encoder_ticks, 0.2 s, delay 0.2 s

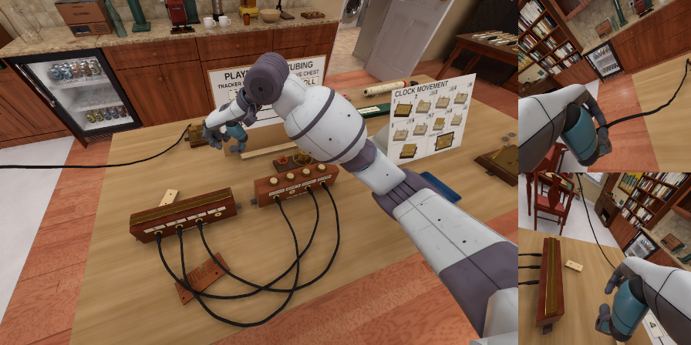R joints 76 28 -44 114 62 -86 2, 651 26 994, 0 0 -100, 47 88 0, 11, tips 24 36 133, 26 81 135, 9 54 92. L joints 24 64 34 131 54 -108 46, 508 546 1120, -1 -1 -100, -85 -53 1, 0, tips 24 -44 133, 27 -68 136, 9 -56 79. Torso joints 450. Base. Head -8 50. Camera 209 -11 1402, 64 -9 -77, -14 -99 0
2913,2363,1544,3347,2749,1069,2070,11,24,36,133,26,81,135,9,54,92,2320,2777,2437,3536,2665,816,2576,0,24,-44,133,27,-68,136,9,-56,79,450,0,0,2048,1958,2617

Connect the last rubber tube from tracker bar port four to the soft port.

2912,2365,1545,3350,2750,1069,2071,11,24,36,133,26,81,135,9,54,92,2320,2777,2440,3539,2666,814,2577,0,28,-62,124,32,-48,121,9,-55,80,450,-46,-2,2136,1958,2617
